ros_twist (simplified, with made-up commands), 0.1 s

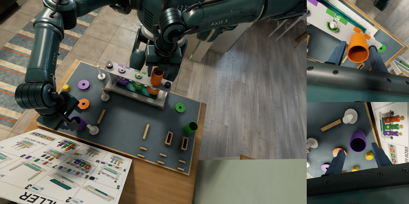R 626 -200 872, -2 0 -100, 98 -18 -2, 62. L 377 53 969, 0 0 -100, -33 94 0, 54. Base. Camera 702 63 1416, -41 2 -91, -28 95 14

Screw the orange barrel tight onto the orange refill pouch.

right_twist: {linear: {x: 0.000, y: 0.000, z: 0.000}, angular: {x: 0.00, y: 0.00, z: 0.00}}
right_gripper: {position: 0.062}
left_twist: {linear: {x: 0.000, y: 0.000, z: 0.000}, angular: {x: 0.01, y: -0.01, z: 0.11}}
left_gripper: {position: 0.014}
cmd_vel: {linear: {x: 0.000, y: 0.000}, angular: {z: 0.00}}
